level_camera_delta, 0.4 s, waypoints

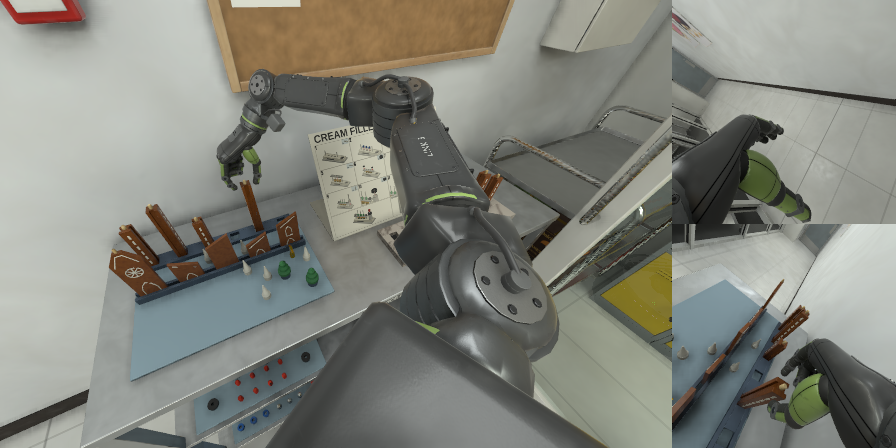R -228 380 514, 0 100 0, -90 0 -44, 23, tips 15 20 124, 15 74 125, 7 43 74, -10 40 65, -21 39 59. L -492 311 -311, -1 100 0, 99 1 -10, 96, tips 15 12 123, 21 -106 124, 4 -106 125, -13 -107 122, -28 -104 102. Base. Head -52 46. Camera 566, 0 72 70, 100 0 0

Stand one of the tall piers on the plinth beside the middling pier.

R500512500500500500501t500500500i500500500m500500499r500500500l501500499 L500500500 B500500500
